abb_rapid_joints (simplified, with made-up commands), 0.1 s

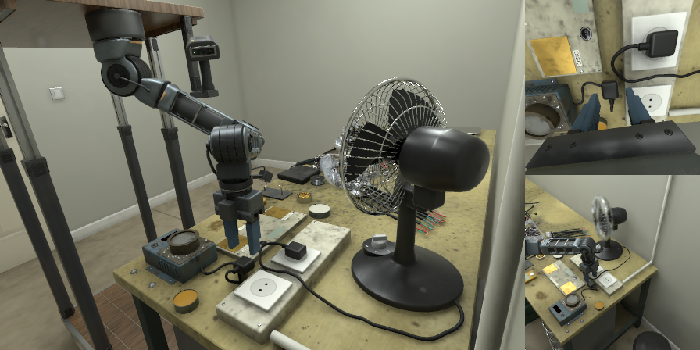R joints -38 56 81 101 -57 -102 29, 822 -105 824, 2 -3 -100, 100 9 1, 47. Torso joints 327. Camera 1217 -489 1165, -61 73 -32, 78 61 -10
MoveAbsJ [-37.7,55.5,80.7,100.9,-56.9,-102.0,28.6], v10, fine, tool0;
g_MoveTo 46.7;
Set_torso [327.3];

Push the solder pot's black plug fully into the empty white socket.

MoveAbsJ [-37.9,55.1,81.2,100.5,-57.0,-101.3,30.3], v20, fine, tool0;
g_MoveTo 43.7;
